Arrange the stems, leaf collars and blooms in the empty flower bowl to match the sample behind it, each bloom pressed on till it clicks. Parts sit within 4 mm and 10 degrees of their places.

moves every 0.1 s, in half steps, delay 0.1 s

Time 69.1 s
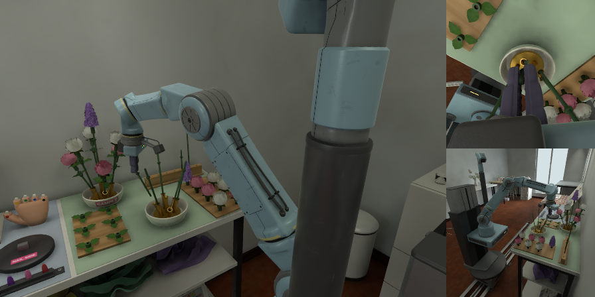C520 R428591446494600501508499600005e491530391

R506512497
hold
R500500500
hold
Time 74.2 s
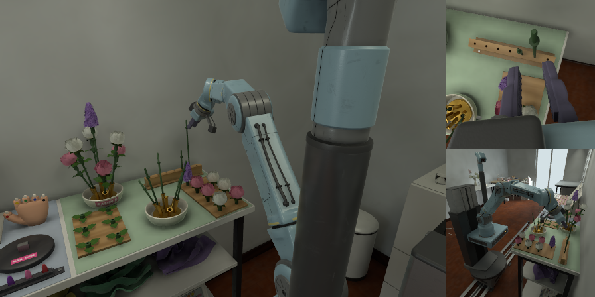C520 R465573516447577536555499584023e516535419

R491520517
R491510505
hold
hold
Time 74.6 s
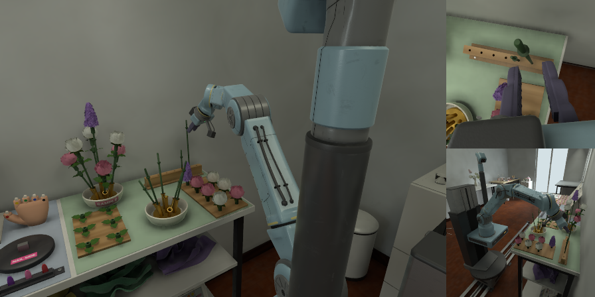C520 R464577519445575537556500583023e516538422

hold
R490510507
R480518514
R480522516
R487516515
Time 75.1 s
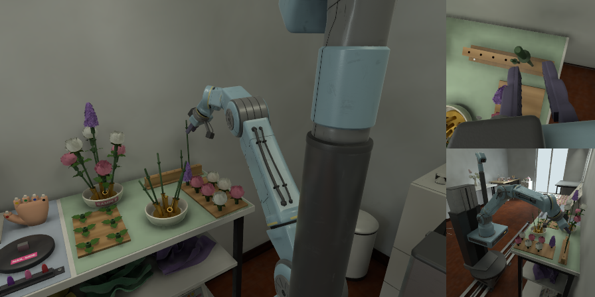C520 R462579520445575537556500583023e515540424

R491512514
R494508511
R497504506
R498504504
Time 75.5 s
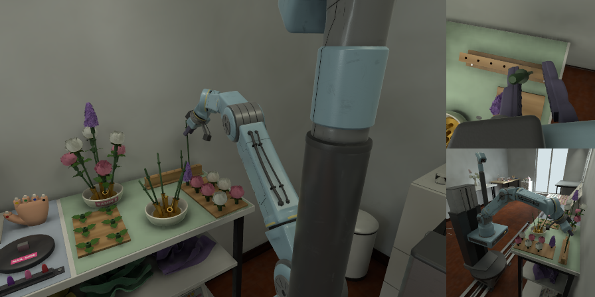C520 R459582523445575537556500583023e513544427

hold
hold
R500500500500500500477
hold
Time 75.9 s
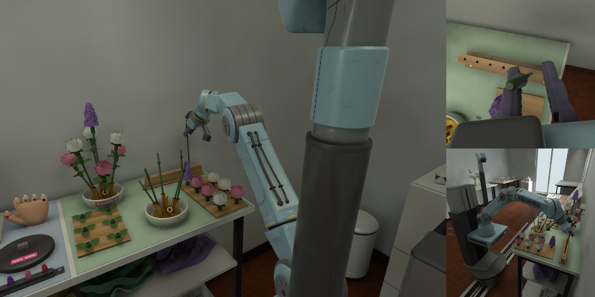C520 R459582524445575537556500583023e513544428

hold
hold
hold
hold
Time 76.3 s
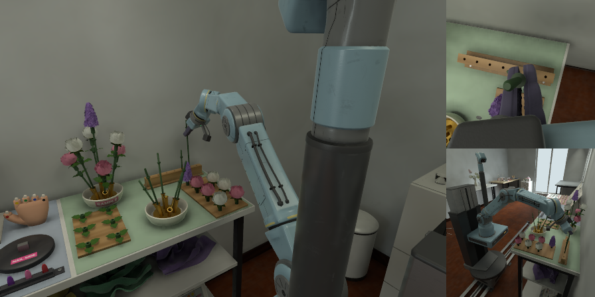C520 R459582524446575537556500583004e513544428

hold
hold
R499480499
R499458499
R499444499
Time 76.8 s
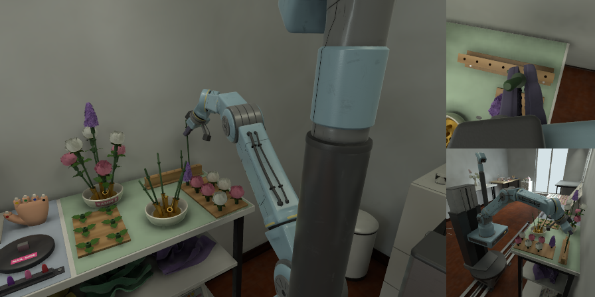C520 R459581524446576537556500583004e513544427

R499442499
R503444486499496501500
R512448469500494500500
R517442445500492500500
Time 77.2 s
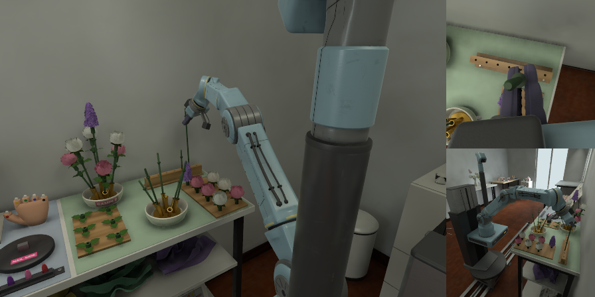C520 R459569522445575536555500584004e513545428

R516436427500490500500
R514438416500488500500
R511444410500488500500
R507452405500490500500
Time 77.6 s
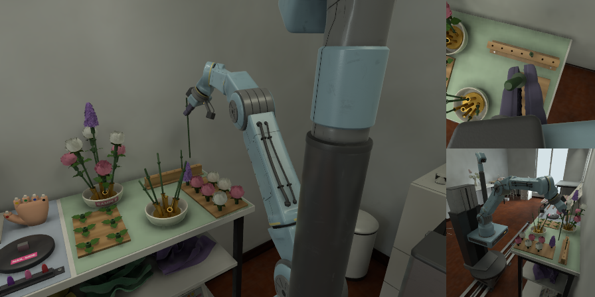C520 R463555508442575532549500587004e518531415

R503460401500490500500
R496470397499488501500
R492478395499488501500
R485488393499488499500
